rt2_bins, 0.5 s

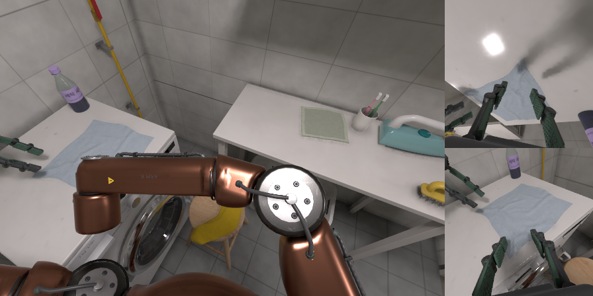R 329 489 918, 30 68 -67, 92 -40 0, 62. L 290 758 925, 34 -29 -89, 65 76 0, 61. Camera 228 33 1477, 54 26 -80, 44 -90 0

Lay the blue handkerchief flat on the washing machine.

0 164 62 174 130 128 129 88 128 128 191 129 129 128 89
